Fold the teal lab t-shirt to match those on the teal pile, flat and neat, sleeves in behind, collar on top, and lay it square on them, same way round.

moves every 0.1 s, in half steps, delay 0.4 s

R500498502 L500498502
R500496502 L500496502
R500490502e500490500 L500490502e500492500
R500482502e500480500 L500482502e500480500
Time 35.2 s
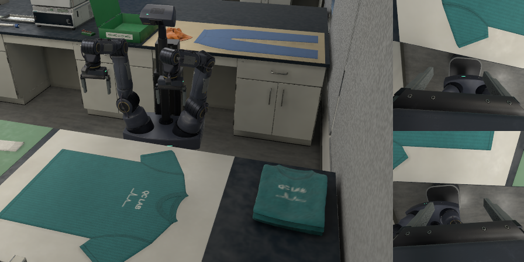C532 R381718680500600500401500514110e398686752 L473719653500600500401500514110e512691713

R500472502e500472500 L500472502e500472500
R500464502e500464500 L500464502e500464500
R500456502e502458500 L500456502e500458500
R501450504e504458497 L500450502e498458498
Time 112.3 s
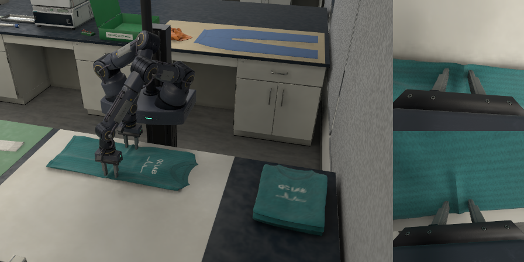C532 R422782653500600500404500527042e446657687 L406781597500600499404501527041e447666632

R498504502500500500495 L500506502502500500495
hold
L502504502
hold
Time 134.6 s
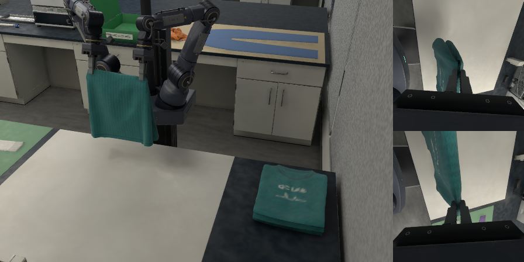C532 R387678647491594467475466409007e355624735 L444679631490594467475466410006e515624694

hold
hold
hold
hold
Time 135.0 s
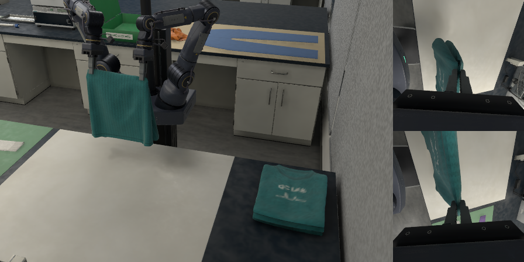C532 R387678647491594467475466409007e355624735 L444679631490594467475466410006e515624694

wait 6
L500498500
R500500500 L500498498 B499500500
R500500498 L500498498 B498500500
R499498496 L499498496 B497500500
R499498494 L499498494 B496500500
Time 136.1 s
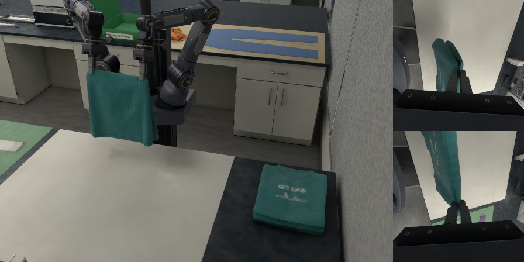C532 R387678647491594467475466409007e355624735 L444679631490594467475466410006e515624694

R498498492 L498500492 B495500500
R498498490 L498500490 B494500500
R496498489 L498498488 B493500500
R495498487 L498496488 B492500500
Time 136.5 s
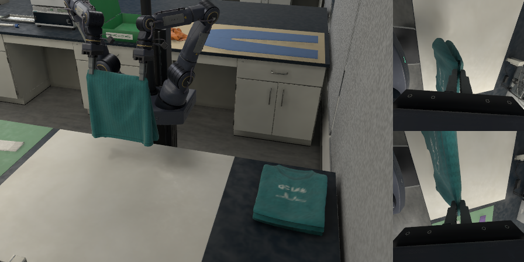C532 R387679647490594467475466409007e356624735 L444679631490594467475466410006e514624694

R497498486 L497498486 B491500500
R497498484 L497500484 B490500500
R494498481 L494498483 B489500500
R494498481 L494496481 B488500500
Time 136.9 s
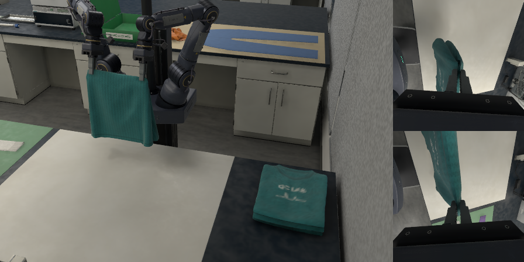C532 R387679647490594467475466409007e360623737 L444679631490594467475466409006e513623696

R494498479 L494498479 B488500500
R494498479e532492487 L496498478 B487500500
R493498477e534492487 L495498475 B486500501
R495496476e529494484 L493500475 B486500501
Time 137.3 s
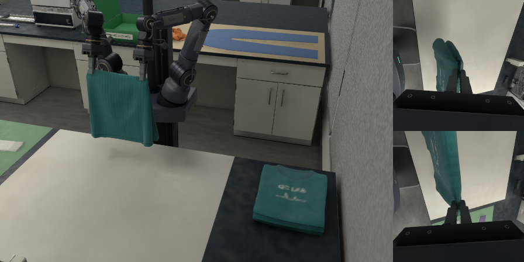C532 R387679647490594467475466409007e366621740 L444679631490594467475466410006e512623698

R492498473 L492498473 B485500500
R492500471 L492498473 B484500500
R492498473 L493496475 B484500500
R492496473 L492498473 B484500500
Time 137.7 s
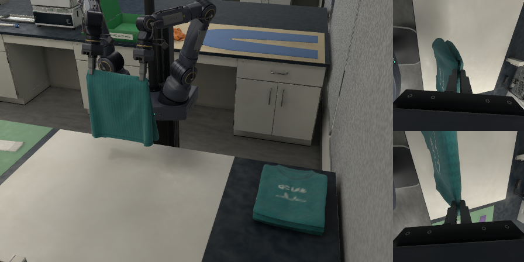C532 R387678647491594467475466409007e374620742 L444679631490594467475466409006e510622700

R492498469 L492500469 B483500500
R492498471 L492498469 B483500500
R492498471 L492498471 B483500500
R492498469 L492498469 B483500500
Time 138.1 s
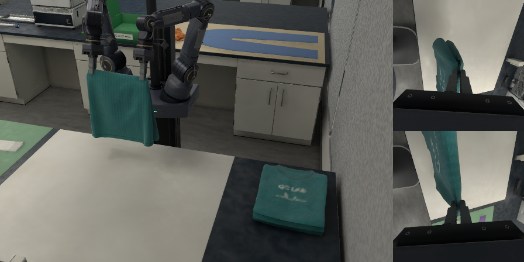C532 R387678647491594467475466409007e382619744 L444679631490594467475466409006e508622703

R492498469 L492498469 B483500500
R490498469 L491498467 B482500500
R490498469 L492498469 B482500501
R492498471 L492498471 B483500501
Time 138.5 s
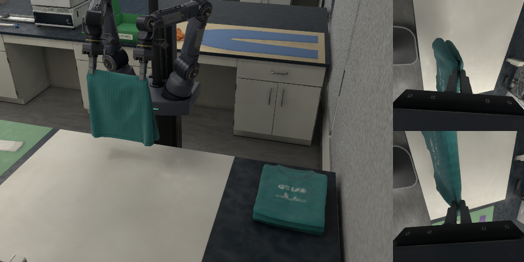C532 R387678647491594467475466409007e388619744 L444679631490594467475466409006e506622705

R492500469 L492498469 B483500500
R492498469 L492498469 B483500500
R492498471 L492498471 B483500500
R492498471e516508468 L492498473 B483500500
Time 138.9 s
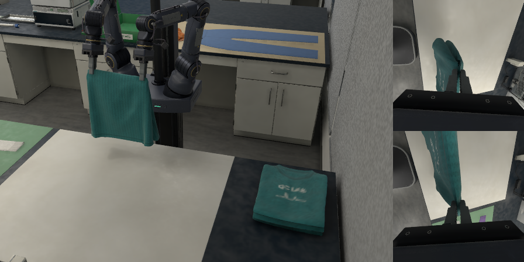C532 R387678647491594467475466409007e394620745 L445679631490594467475466409006e503623708

R490498471 L492498473 B484500500
R492498473 L494498473 B485500500
R492498473 L492500471 B485500500
R493498475 L492498473 B485500500
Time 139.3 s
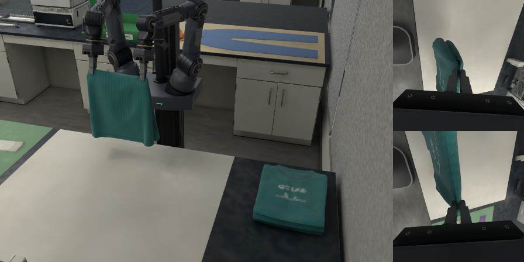C532 R387679647491594467475466409007e398621745 L445679631490594467475466409006e501624710

R494498479 L494496479 B486500500
R493498477 L494498479 B486500500
R493498477 L494500479 B487500501
R494498481 L496498478 B488500501
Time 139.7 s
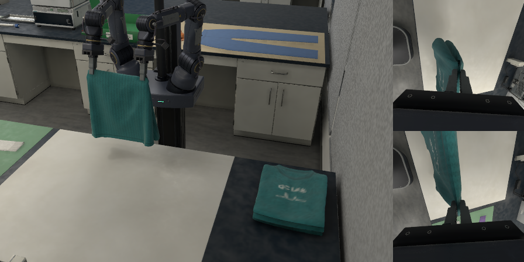C532 R387679647491594467475466409007e401623745 L445679631490594468475466409006e499626712

R494498483 L496498480 B489500500
R494498483 L494498483 B490500500
R495498485 L495498485 B491500500
R497498484 L497498486 B492500500
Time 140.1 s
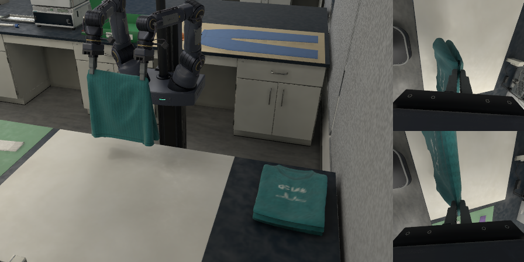C532 R388678647491594467475466409007e403625744 L445679632490594467475466409006e498628713

R496498489 L498498488 B492500500
R496498491 L496496491 B493500500
R496498493 L496498493 B494500500
R498498492 L498498492 B495500500
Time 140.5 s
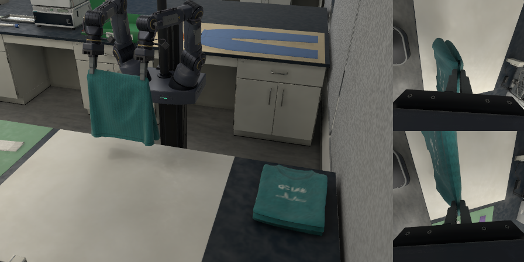C532 R388679647491594467475466409007e404628744 L445679631490594467475466409006e496629714

R499498496 L499498494 B496500500
R500498498 L500498498
R500498500 L500498500 B499500500
R500498500
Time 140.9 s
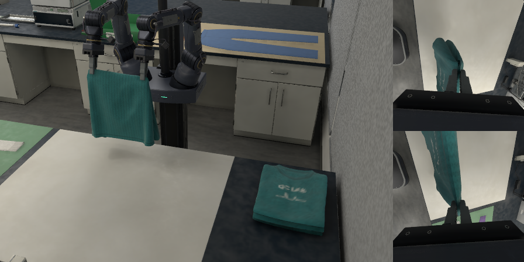C532 R388679647491594467475466409007e405629744 L445679632490594467475466409006e496631715

hold
hold
hold
hold
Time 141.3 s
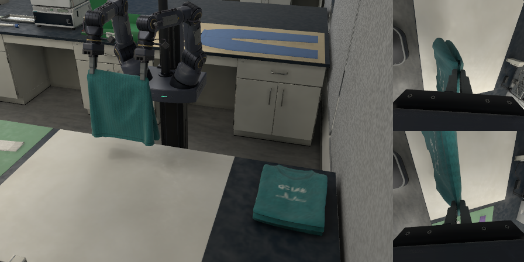C532 R388679647491594467475466409007e405629744 L445679631490594467475466409006e495631715

hold
hold
hold
hold
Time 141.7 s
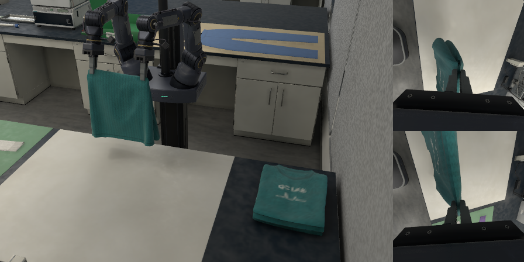C532 R388679647491594467475466409007e405629744 L445679631490594467475466409006e495631715

R499498494496500501500 L496498493496500501500
R495498485492500502500 L494498483492500502500
R491500477490500502500 L493500477490500502500
R491500475491500504500 L493500477490500502500
R492498471489500504500 L490500473488500502500
R491498467486500503500 L489498467487500505500
R488500464484500503500 L488498462485500505500
R488500460483500506500 L487500458482500504500
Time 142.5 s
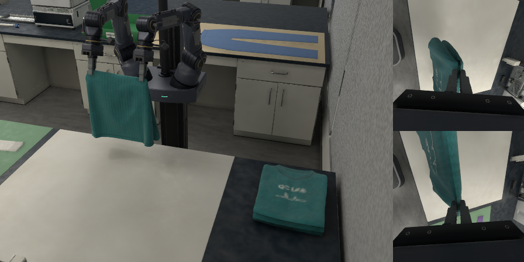C532 R386679643490592463475461411007e405630743 L444679627489592463475461411006e494632714

R486500454483500506500 L484502454482500504500
R483500448480500504500 L483500448481500506500
R482502442478500504500 L484502442479500506500
R484504440477500507500 L484502440476500505500
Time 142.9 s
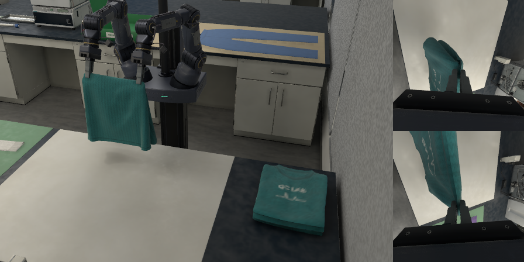C532 R384679635487588454476452415007e404632740 L441679619487588454476452415006e492634712

R483504438477500507500 L483502438476500505500
R481504439477500507500 L481504437477500507500
R481506437477500507500 L480506435477500507500
R483510436476500505500 L483508436477500507500
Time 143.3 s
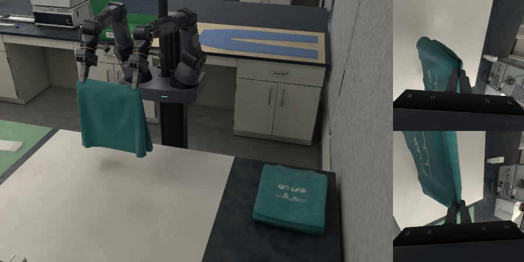C532 R381680623484580442478440423007e404636734 L437680607483580442479440423006e489637707

R484512440478500504500 L484510442479500506500
R484514444479500506500e500542461 L484514444478500504500
R486514450481500506500e501542463 L486516450480500504500
R486516454482500504500e495544464 L488516453483500506500
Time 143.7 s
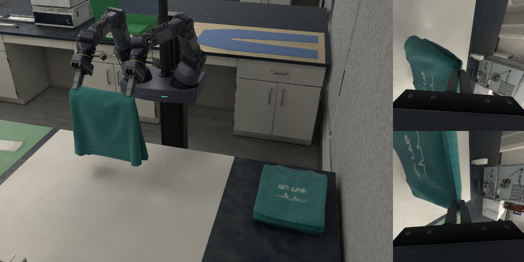C532 R377682609480569430481428434007e403643727 L433682593480569431481428433006e484644701

R488514460486500503500 L490514459485500505500
R491512465487500505500 L491514465488500502500
R492510469489500504500 L492512469488500502500
R492512473490500502500 L492510473488500502500
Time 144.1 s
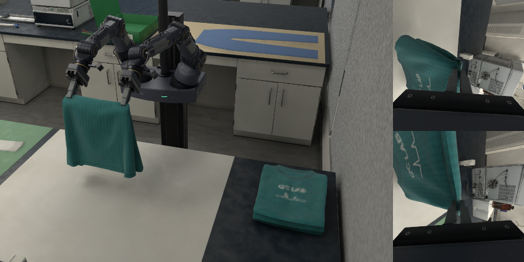C532 R373685597478558422484419444007e402651719 L430685581478558422484419444006e480651696

R493510477490500502500 L493510477490500502500
R494508481490500502500 L494508481492500502500
R498502488 L498504490
hold
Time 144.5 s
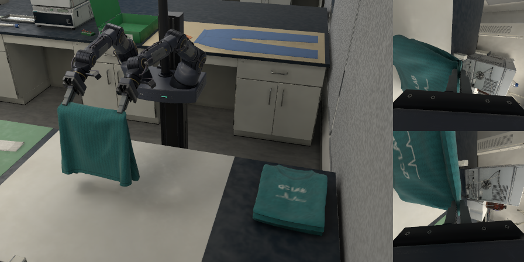C532 R371688589476551417486414451007e400659714 L428689573477551417486414451006e477659692

L501496504
hold
hold
hold
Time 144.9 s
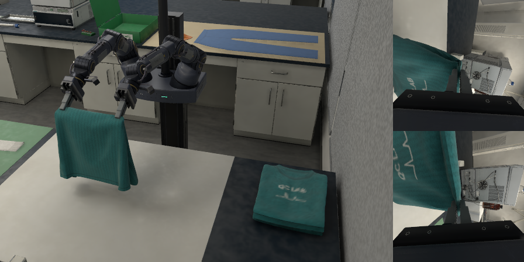C532 R370690584476547415487412455007e400663712 L427691569476547415487412455006e475662690

hold
R501498506 L501496504
hold
hold
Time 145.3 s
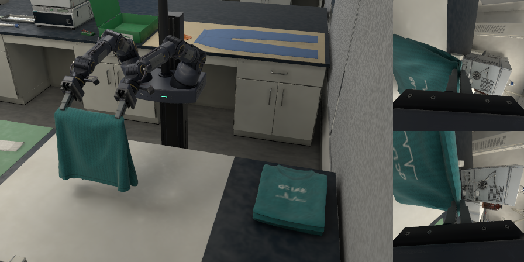C532 R370690585476547415487412455007e400663712 L427690569476547415487412455006e475663690

hold
hold
hold
hold
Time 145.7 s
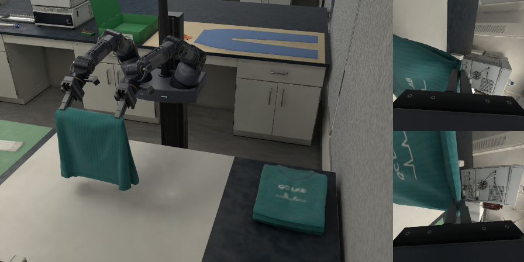C532 R370690585476547415487412455007e400662712 L427690569476547415487412455006e475663690

hold
hold
hold
hold
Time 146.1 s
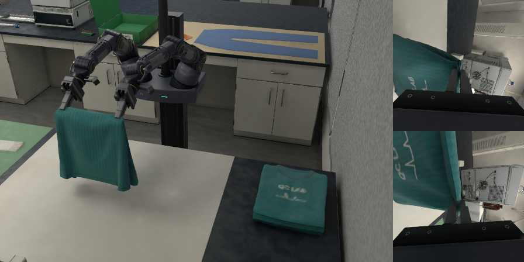C532 R370690585476547415487412455007e400662712 L426690569476547415487412455006e475663690

hold
hold
hold
hold
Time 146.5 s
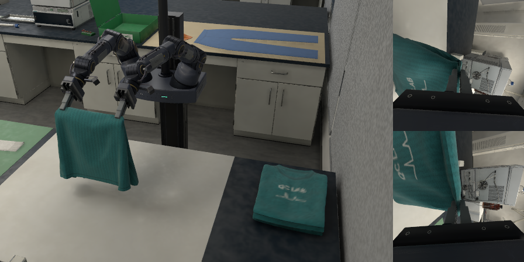C532 R370690585476547415487412455007e400662712 L427690569476547415487412455006e475663690

hold
hold
hold
hold
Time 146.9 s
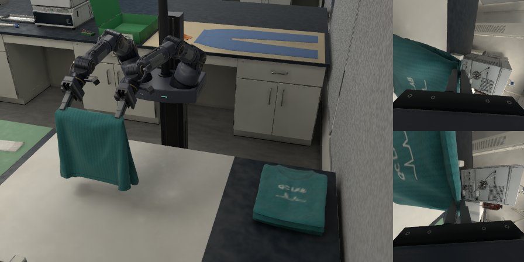C532 R370690585476547415487412455007e400662712 L427690569476547415487412455006e475663690

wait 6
R502506510 L502504510
R503514516 L503512516
R504516520 L504516520
R506514519 L506518519
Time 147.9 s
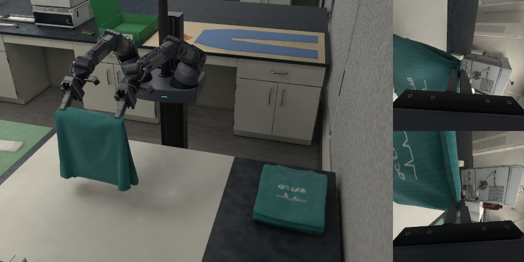C532 R370690585476547415487412455007e400662712 L427690569476547415487412455006e475663690

R506518519 L506520519
R504520522 L506520521
R505520524 L507520523
R505522524 L507522523
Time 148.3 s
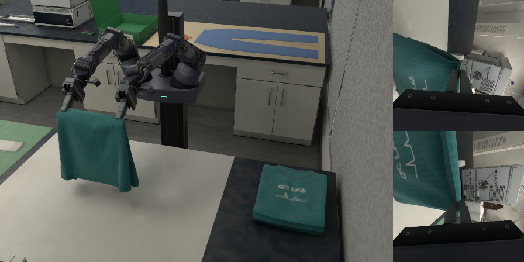C532 R370693587476547415487412455007e402658715 L427693571476547415487412455006e476658692

R507522523 L505524525
R508524527 L506526527
R508526529 L506526529
R506528531 L508528531
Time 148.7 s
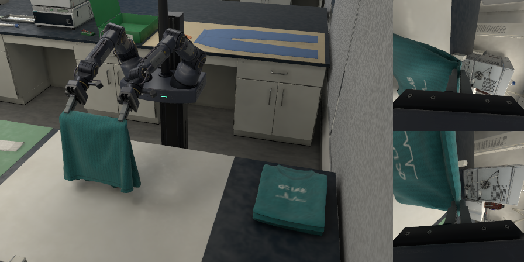C532 R372698592476547415487412455007e404654717 L428698575476547415487412455006e476654695

R509530533 L509530533
R509532535502500500500 L509532535
R510532537 L510532537502500500500
R510536539 L510536539
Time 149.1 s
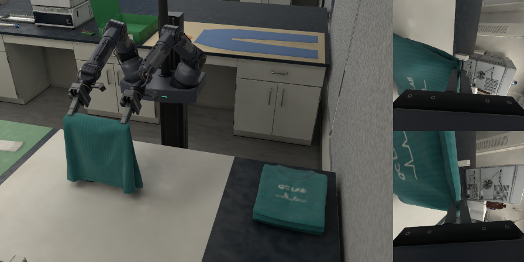C532 R373704597476547415487412455007e406651720 L430704581476547415487412455006e472650700

R510538541 L512536540
R513540542502500500500 L513540544
R512540547 L512540547502500500500
R514540548 L512542547e454510526
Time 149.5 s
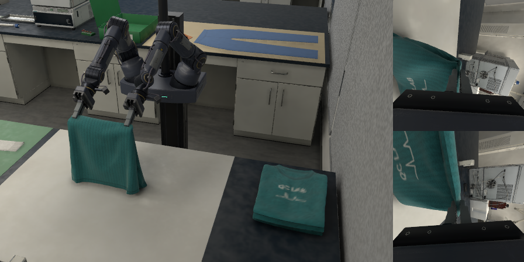C532 R375711604476548415487412454007e408648722 L432711588476548416487412454006e466648705

R512542549 L514542548e448516527
R512544549502500500500 L514544550e450518527
R512544551e504498501 L514544550502498500500e456520525
R515546552e504500501 L515546552e456524523
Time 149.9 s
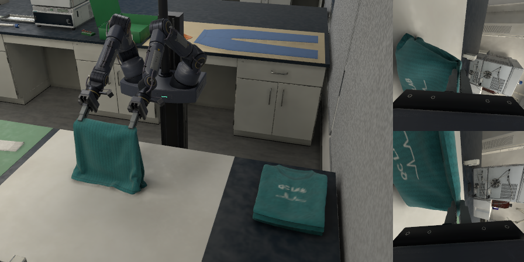C532 R378720613476549416487413453007e411646724 L434720597476549416487413453006e457648712

R515546552 L515548552e458526523
R514544550 L514542548e461528520
R511526533 L510526531
R505508513
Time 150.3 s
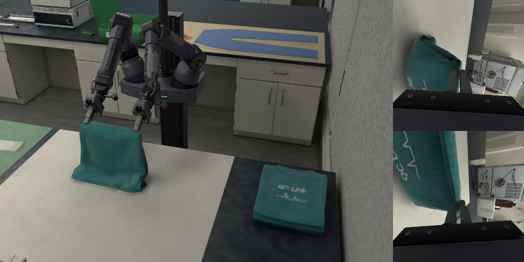C532 R380730623477549416486413452007e413645725 L437730607476550417487413452006e447652718

R500500502
L500498502
hold
hold
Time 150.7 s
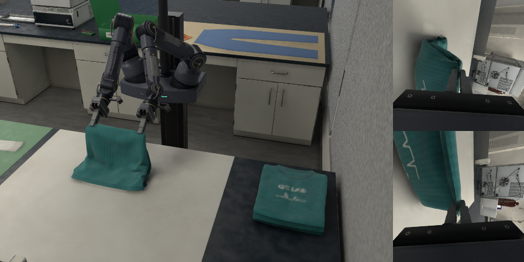C532 R383737631477549416486413453007e414646725 L440737615477550417487413452006e442655721

R500496500
hold
hold
hold
hold
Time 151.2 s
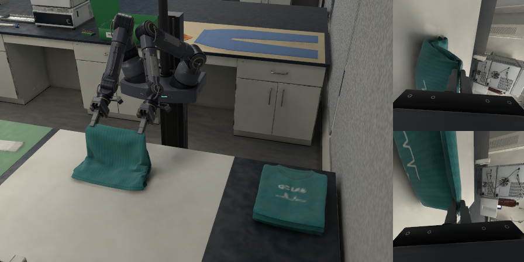C532 R383738631477550416486413452007e414646725 L439738615477550417487413452006e442655721

Le509494492
Le525484483
Le536478478
Le542478475
Le542480475
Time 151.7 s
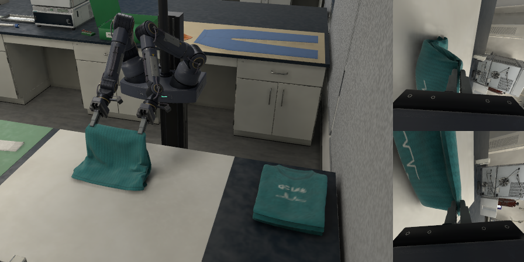C532 R383737631477550416486413452007e414646725 L439737615477550417487413452006e443655721

Le542482475
R504504507 L502504508e534488479
R508522527 L508522527e510500490
R513540544 L511540545e487512498
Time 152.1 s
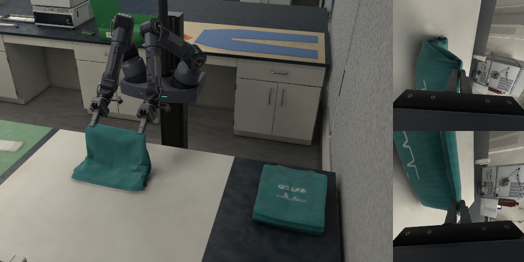C532 R383738631477550416486413452007e414646725 L439737615477550417487413452006e451649716

R513548552500500500500 L513546552e476520501
R515548552 L515548552e474524501
R514546550 L514546550e475524499
R514544550 L514546550e480524494
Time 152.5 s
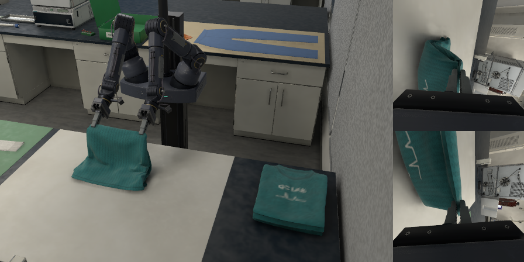C532 R384742636477550416486413452007e415647724 L441742620477550417487413452006e454649714

R512542549 L512542549e497518484
R512542549 L514542548e513516473
R513538544 L513540544e521514465
R513538544 L513538544e519516465
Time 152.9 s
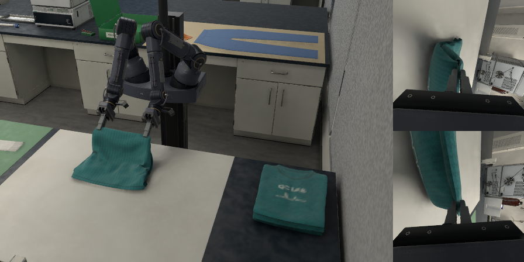C532 R387752646477550416486413452007e418651721 L444752630477550417487413452006e449653714

R511534543 L511534543e509520474
R509532543 L511532543e505524474
R510532541 L510532541e507524474
R512530536 L510528537e503526477
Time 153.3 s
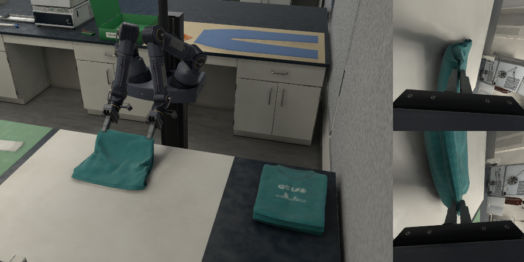C532 R390761656477550417486413452007e421657718 L447761640477550416487413452006e452656708

R509526535 L509528535e507526476
R507522533 L509524533e511524473
R509524533 L509524533
R508520529 L508518531
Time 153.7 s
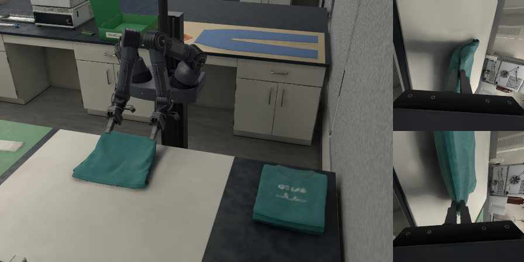C532 R392768663477550417486413452007e423661715 L448768647477550417487413452006e453660704

R508520529 L508518529e507524482
R508516529 L508516527e518522476
R510514527 L507514525e511522482
R507510525 L507510525
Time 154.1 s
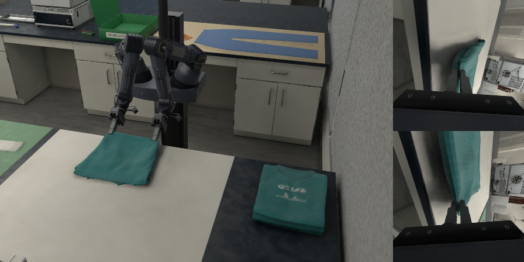C532 R394773671477550417486413452007e426669713 L451773655477550417487413452006e453667699

R505510525 L505510525e500520490
R505510524 L507510525e505520487
R507510523 L507510523
R506506521 L504508520
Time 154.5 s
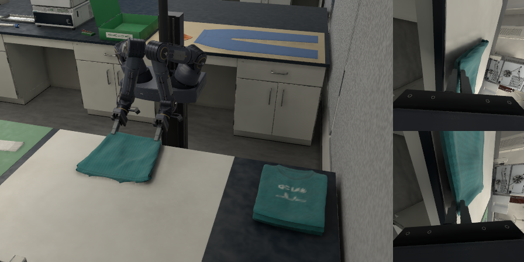C532 R396777676477550417486413452007e429673711 L452777660477550417487413452006e455671696

R502502512 L502502512
hold
hold
hold
